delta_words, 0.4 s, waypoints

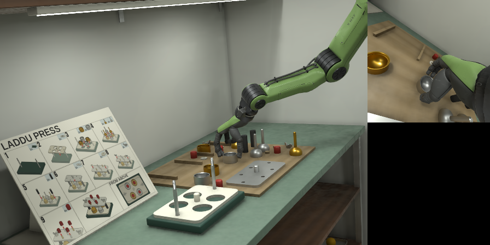R 110 480 1692, 0 100 0, -79 0 62, 59, tips 15 10 124, 24 84 126, 6 84 126, -10 40 66. Base. Camera 521, -2 21 98, 100 10 0

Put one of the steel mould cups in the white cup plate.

R down 3 ccw 1 close 9t500505500i500496500m500496500r500500500
